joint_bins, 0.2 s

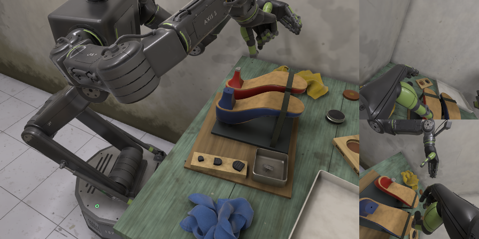R joints 116 39 -90 99 100 -62 -19, 516 -83 1077, 40 -12 -91, 27 96 -1, 14, tips 17 27 107, 17 68 108, 6 43 74, -10 40 66, -21 39 59. L joints 45 18 -2 105 56 -76 54, 576 121 1064, 18 -90 -40, -98 -14 -13, 96, tips 15 12 123, 21 -106 124, 4 -106 125, -13 -107 122, -28 -104 102. Torso joints 315. Base. Camera 455 -810 1474, -16 72 -68, 98 22 0

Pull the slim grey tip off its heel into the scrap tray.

125 116 127 140 118 140 146 37 128 128 128 128 128 128 128 128 128 128 128 128 128 128 128 127 128 128 128 128 128 128 255 128 128 128 128 128 128 128 128 128 128 128 128 128 128 128 129 128 128 128
